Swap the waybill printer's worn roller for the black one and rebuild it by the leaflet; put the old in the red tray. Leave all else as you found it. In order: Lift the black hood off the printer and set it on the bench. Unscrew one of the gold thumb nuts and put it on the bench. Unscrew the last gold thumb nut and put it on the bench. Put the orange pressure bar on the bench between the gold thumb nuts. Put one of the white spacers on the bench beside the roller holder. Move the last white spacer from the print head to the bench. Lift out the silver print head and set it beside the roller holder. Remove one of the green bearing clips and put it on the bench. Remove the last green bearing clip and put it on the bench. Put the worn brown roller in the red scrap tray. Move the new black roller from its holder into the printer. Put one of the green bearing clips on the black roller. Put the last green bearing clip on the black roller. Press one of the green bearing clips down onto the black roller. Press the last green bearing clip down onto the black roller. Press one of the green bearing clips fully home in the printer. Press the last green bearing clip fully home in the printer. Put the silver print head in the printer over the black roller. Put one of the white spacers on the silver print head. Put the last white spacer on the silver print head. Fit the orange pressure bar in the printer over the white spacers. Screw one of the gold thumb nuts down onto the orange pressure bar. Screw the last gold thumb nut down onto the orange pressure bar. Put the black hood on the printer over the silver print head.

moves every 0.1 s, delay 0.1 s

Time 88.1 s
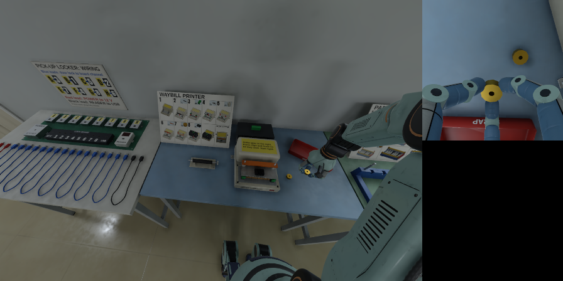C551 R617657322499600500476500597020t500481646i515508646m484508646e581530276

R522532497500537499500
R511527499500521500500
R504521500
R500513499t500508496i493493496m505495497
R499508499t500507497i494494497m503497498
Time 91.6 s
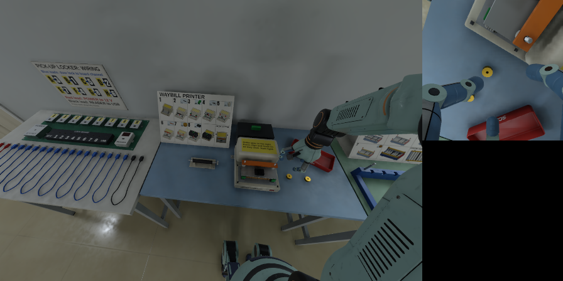C551 R586639326500600500511500599068t500479647i545526646m455526647e563518265

R446495506
R447497506
R447500505
R449504505
R459510505
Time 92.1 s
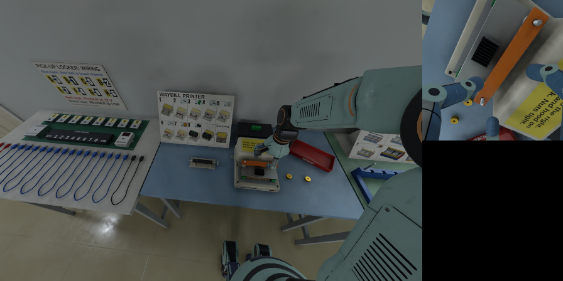C551 R558638329500600500511500599068t500479647i546526646m455526647e555517264

R472514504
R486517502
R495517500
R499515500
R500511500
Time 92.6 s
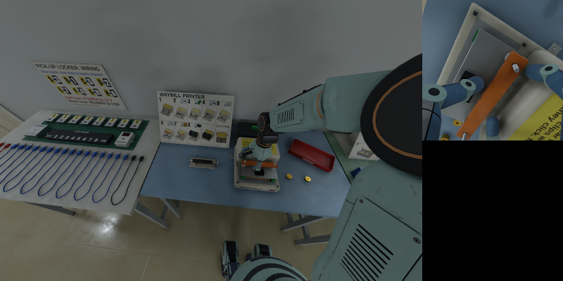C551 R550646330500600500511500599068t500479647i546526646m455526647e552520270

R501506500
hold
R500501501m500502500
Rm500503500
R500500501500500500500t500505501i493497500m500502500
Rt500507499m507497500
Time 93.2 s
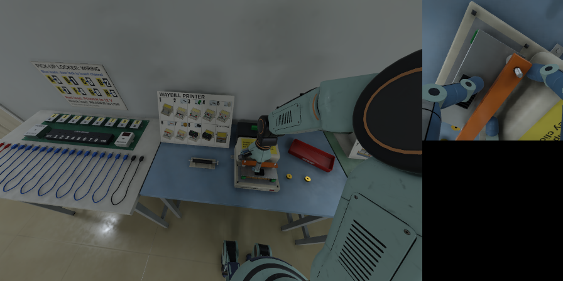C551 R550647330500600500512500599066t500480647i545525646m455525647e552520271

Rt500508499m508497500
Rt500509497i496497500m508498500
Rt500509497i496497500
Rt500508497i496496500m504498499
Rt500507498i496495500m504498499
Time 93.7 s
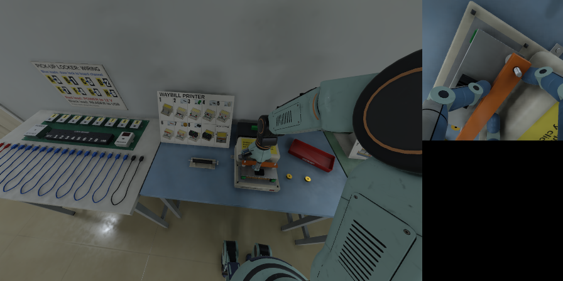C551 R550647330500600500512500599051t500490645i539524647m462524647e552520271

Rt500506499i497494500
Rt500506499i497493500
Rt500508498i498493499
Ri498492499
hold
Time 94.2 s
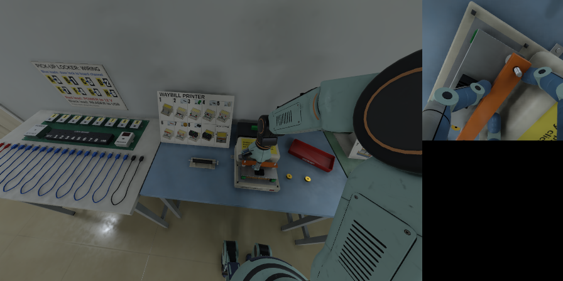C551 R550647330499600500512500599050t500490647i539523647m463524646e552520271

hold
R500493500
R500486500
R500483500i501500500
R500485500m501498500
